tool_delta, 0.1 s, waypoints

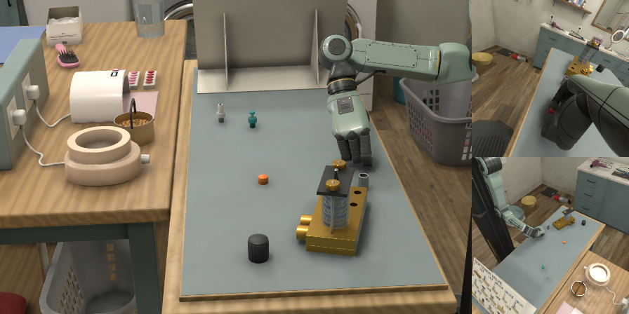R 268 795 1575, 26 96 -3, -13 1 -99, 2, tips 22 38 128, 25 67 130, 8 51 86, -13 48 76. Base. Camera 808, -1 44 90, 100 3 0

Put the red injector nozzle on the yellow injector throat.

R507510481499499500498t501506498i501495498m500500496r500500497 B501500500
